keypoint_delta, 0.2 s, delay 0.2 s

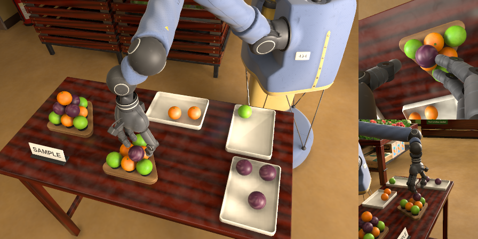R -168 686 528, 0 100 -1, -79 0 61, 60, tips 0 -43 176, 15 40 178, -15 40 178. Base. Camera 833, -4 73 68, 100 6 0

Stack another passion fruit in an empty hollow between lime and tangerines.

R585492467509501497493501504t500496500i500505500m500505500 B500500500
